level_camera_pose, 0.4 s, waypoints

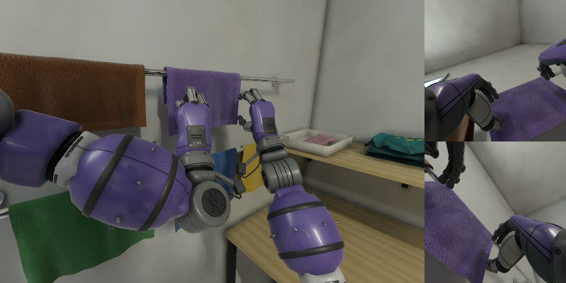R 87 45 538, -31 -15 94, 10 -99 -12, 44, tips 15 17 125, 23 76 125, 6 76 125, -10 40 66. L -51 45 429, -31 -15 94, -10 99 13, 44, tips 15 -18 125, 23 -77 126, 6 -76 125, -10 -40 66. Base. Head 0 15. Camera 1397, 0 26 97, 100 0 0
R522511385469485594510401488044t500500500i500500500m500500500r500500500 L487511357469485594490599513044t500500500i500500500m500500500r500500500 B500500500 E500500

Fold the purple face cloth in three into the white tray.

R521524385476453585531413461044i501500501 L487524357476453585470587539043 E500501
